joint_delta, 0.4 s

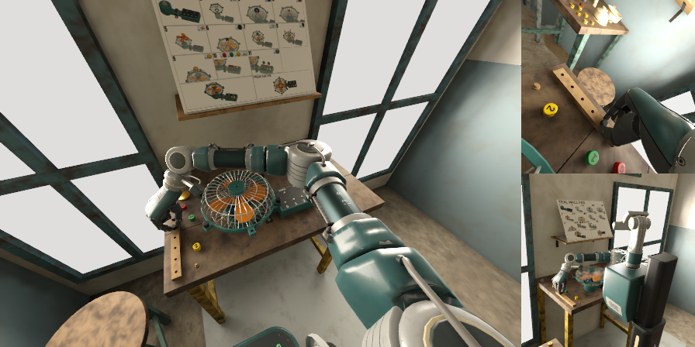R joints 82 18 -89 83 113 -63 -53, 446 123 29, 0 0 -100, -34 94 0, 1, tips 15 35 124, 16 58 125, 6 44 65, -10 41 57, -21 41 52. Torso joints 560. Base. Head -21 43. Camera 71 -31 496, 71 -26 -66, -36 -93 -2

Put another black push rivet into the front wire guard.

R517500490504516503502499t502516494i503484494m500500498r499502499l500500500
